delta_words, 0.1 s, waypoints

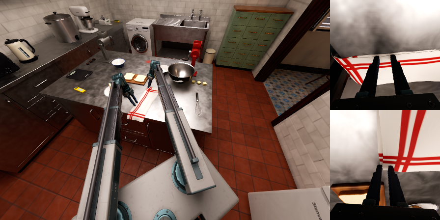R -153 681 842, -31 95 7, -39 -6 -92, 13. L -245 680 617, 31 94 -11, 35 0 94, 25. Camera 696, 0 78 63, 100 0 0

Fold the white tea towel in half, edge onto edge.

R right 1 down 1 away 2 tipaway 0 close 1 L down 2 away 1 tipaway 0
